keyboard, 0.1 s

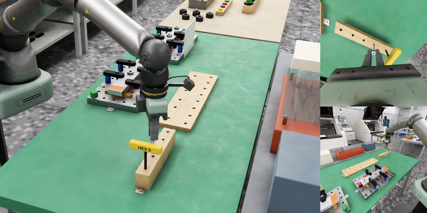R -1 604 905, 0 100 0, 20 0 -98, 12. Base. Camera 1547, 1 50 87, 100 -3 0

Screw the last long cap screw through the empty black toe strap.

> a3 r8 w11 q5 x11
